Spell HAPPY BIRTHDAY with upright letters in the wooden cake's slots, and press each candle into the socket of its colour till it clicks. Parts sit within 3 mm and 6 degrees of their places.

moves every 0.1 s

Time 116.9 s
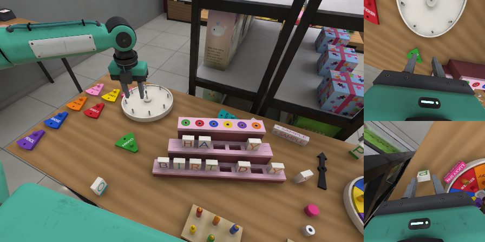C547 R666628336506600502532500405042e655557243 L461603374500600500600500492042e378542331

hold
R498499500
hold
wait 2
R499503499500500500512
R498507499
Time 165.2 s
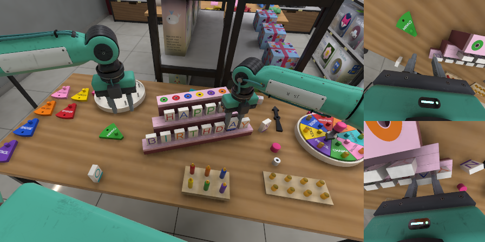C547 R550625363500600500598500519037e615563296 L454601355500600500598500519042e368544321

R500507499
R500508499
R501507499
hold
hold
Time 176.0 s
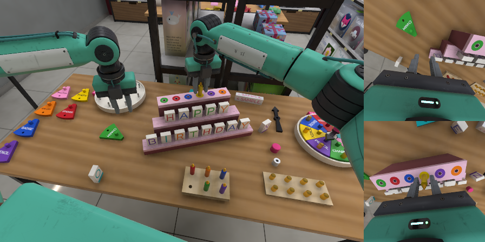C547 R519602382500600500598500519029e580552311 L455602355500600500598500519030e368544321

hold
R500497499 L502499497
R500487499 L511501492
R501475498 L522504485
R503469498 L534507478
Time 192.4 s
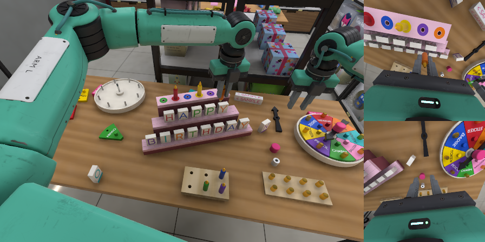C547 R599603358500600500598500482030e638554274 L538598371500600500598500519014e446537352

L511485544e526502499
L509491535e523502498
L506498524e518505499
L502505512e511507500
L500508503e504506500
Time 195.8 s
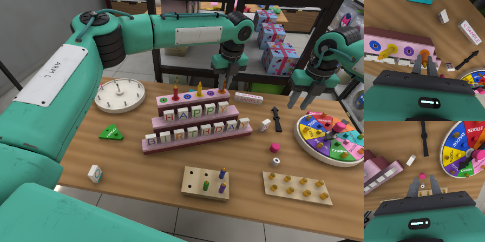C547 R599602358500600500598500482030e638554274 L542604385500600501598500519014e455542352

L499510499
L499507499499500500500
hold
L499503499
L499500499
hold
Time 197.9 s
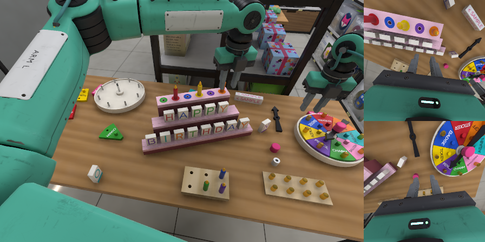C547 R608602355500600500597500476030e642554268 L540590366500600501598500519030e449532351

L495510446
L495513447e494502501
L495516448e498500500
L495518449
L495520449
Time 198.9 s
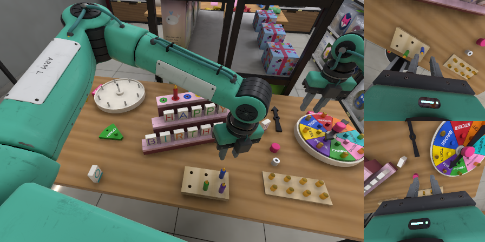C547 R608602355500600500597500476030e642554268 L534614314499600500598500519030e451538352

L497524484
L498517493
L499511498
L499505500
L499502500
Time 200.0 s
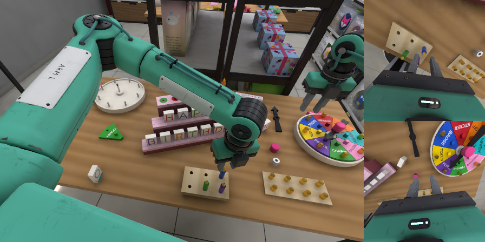C547 R608603355500600500597500476030e642554268 L534623312500600500598500519030e454544353

L498522500
L499522500
L499520499e504511500
L499516499e503507500
L499511499
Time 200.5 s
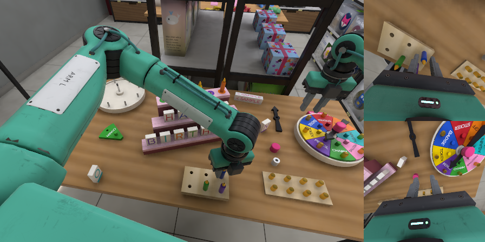C547 R608602355500600500597500476030e642554268 L534634312499600500598501519030e456550353

L499506500
L499502500
hold
hold
hold
L499499499501500499470
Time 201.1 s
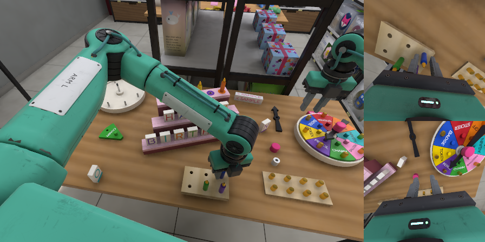C547 R608602355500600500597500476030e642554268 L534636312500600500598500519030e456551353

hold
L498499499500500500500
L499499500
L499494500
L499484499
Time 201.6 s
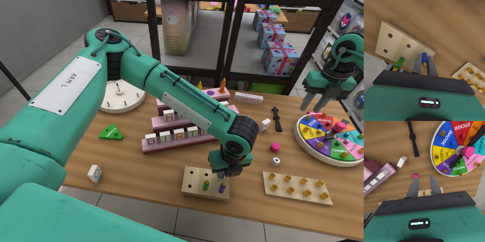C547 R608602355500600500597500476030e642554268 L534635312500600500598500519014e456551353

L496475505
L492470516
L487467527
L484469534
L482471539e469484498
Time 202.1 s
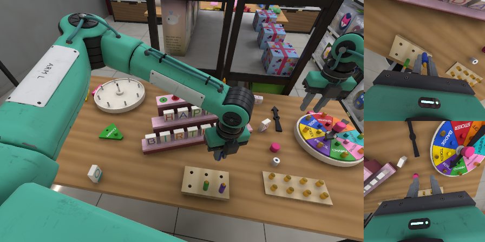C547 R608602355500600500597500476030e642554268 L530620323500600500598500519014e445542353

L481473541
L481474541500499500500
L481476541
L481477542
L481478543
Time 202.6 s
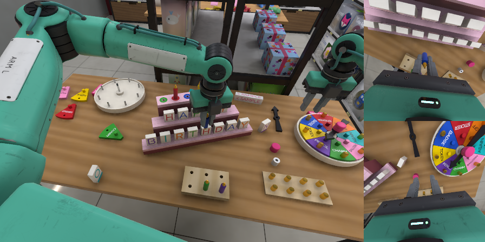C547 R608602355500600500597500476030e642554268 L521606346500600500598500520014e429537352

L481478543500500500500e484493496
L481479543
L481481542
L481483542
L484488536
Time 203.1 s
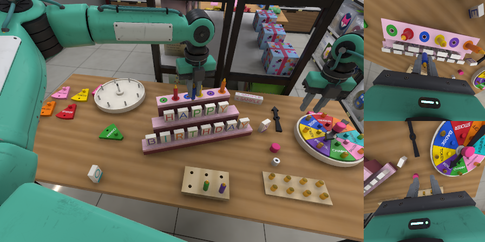C547 R608602355500600500597500476030e642554268 L512596370500600500598500520014e420535350

L488496527500500501500
L492503516
L496507506
L499508500
L500506499
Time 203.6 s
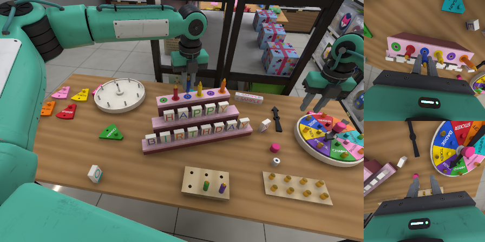C547 R608602355500600500597500476030e642554268 L508598378500600500598500520014e420537350

L500503499
hold
hold
hold
L499500499
hold
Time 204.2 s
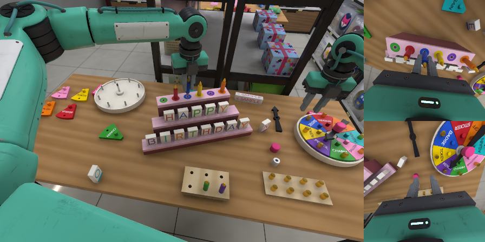C547 R608602355500600500597500476030e642554268 L508599379500600500598500520014e420537350

hold
hold
L500499498501500500500e502497500
L500500497502500500500
L500500497502500500500
L500501497502500500500
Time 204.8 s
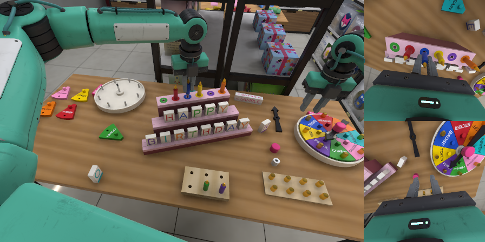C547 R608603355500600500597500476030e642554268 L508600378500600502598500520014e420536350

L500503498
L499505499
L499505499
L499505499
hold
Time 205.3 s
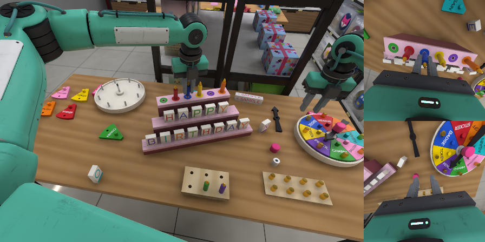C547 R608603355500600500597500476030e642554268 L509602378500600503598500520014e419537350

hold
hold
L500505499
L500509499
L500510498
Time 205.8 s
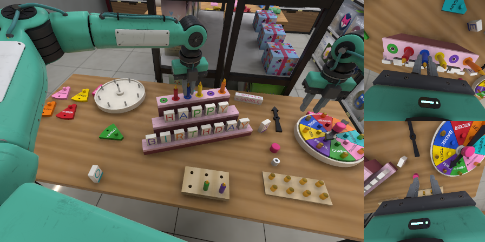C547 R608602355500600500597500476030e643554268 L509604378499600504598500520014e420538351

L500510498
hold
hold
L500504498
L500501498
hold
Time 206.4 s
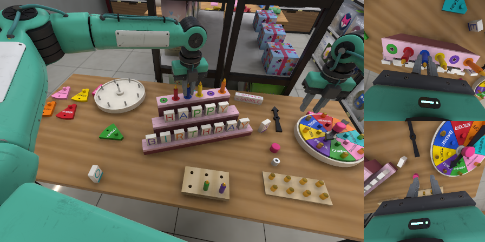C547 R608603355500600500597500476030e642554268 L509604378499600504598500520014e420539350

hold
hold
L500499499500500500500
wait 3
L500499499500500500516
hold
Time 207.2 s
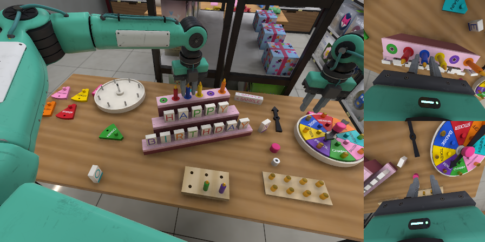C547 R608602355500600500597500476030e642554268 L509604378499600503598500520030e420539350

L499499499
hold
L499494499
L500483498
L500473498
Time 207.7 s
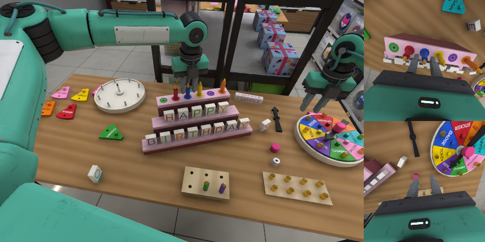C547 R608603355500600500597500476030e642554268 L509600378499600503598500520030e420537350

L500469497
L501471490
L504481474e500488497
L507491460499500500500
L508500451
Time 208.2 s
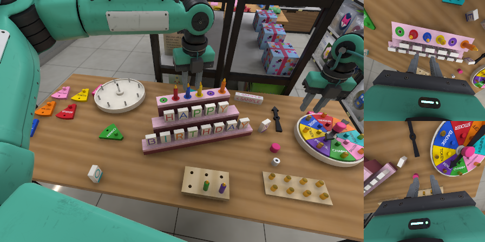C547 R608602355500600500597500476030e642554268 L511589365499600503598500520030e419531349

L509506447
L509510446e506500502
L509512445499501499500e510499502
L509515447e513500503
L509517447
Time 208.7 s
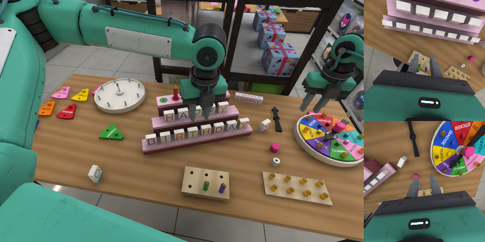C547 R608602355500600500597500476030e642554268 L515596336500600502598500519030e423530349

L508519449
L508521449
L508524451
L508527453499500499500e530509505
L507530458
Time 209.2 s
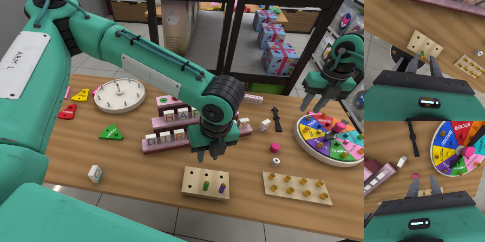C547 R608603355500600500597500476030e642554268 L518609310500600501598500519030e437533352

L505531467499500500500
L503527480
L500520491
L499512497
L499507499
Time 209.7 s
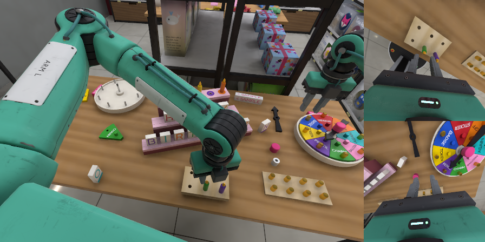C547 R608603355500600500597500476030e642554268 L520621302500600500598500519030e446541353

L499503500
L499502499
hold
hold
hold
L499507500
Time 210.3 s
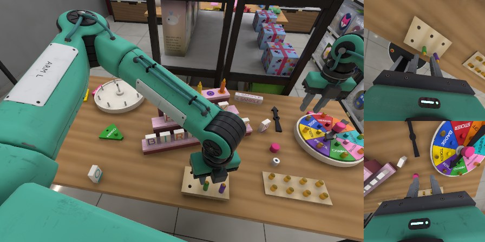C547 R608603355500600500597500476030e642554268 L520622302500600500598500519030e447542353

L498516500
L498523500
L499524500e504514501
L499522499
L499517499
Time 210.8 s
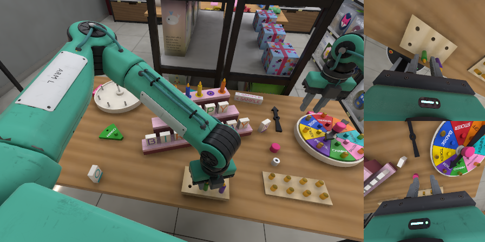C547 R608602355500600500597500476030e642554268 L519633302500600500598500519030e448548354

L499511500
L499505500
hold
L499500499
hold
hold
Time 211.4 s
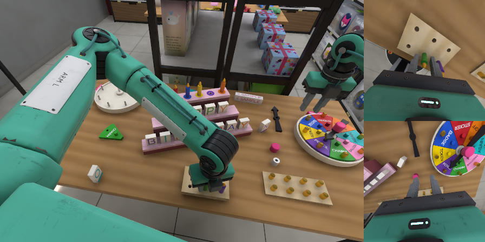C547 R608602355500600500597500476030e642554268 L519636302500600500598500519030e449551354

L499499499500499500470
hold
hold
hold
L499493500
